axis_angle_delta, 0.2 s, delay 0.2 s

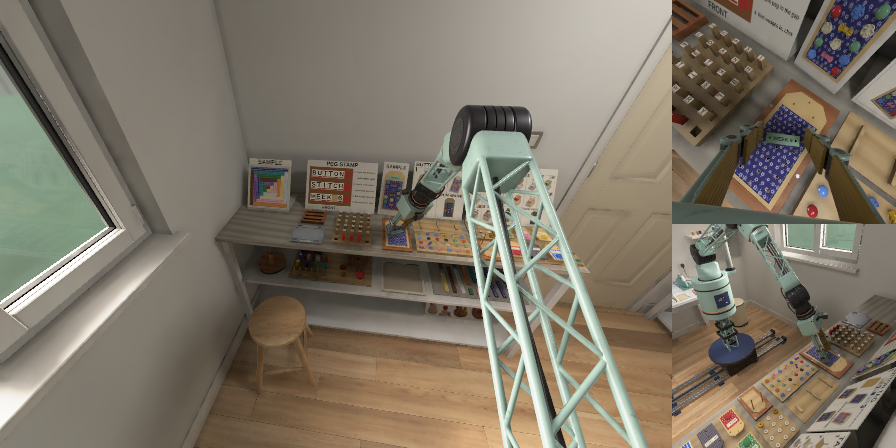R 1127 60 49, 38 22 -90, 49 -87 0, 80. Base. Camera 67 222 821, 80 11 -59, 14 -99 0

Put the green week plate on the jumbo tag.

position: -0.1 0.0 -0.2; rotation: -0.11 0.99 -0.07 0.4; gripper: 6.2
base: 0.0 0.0 0.0
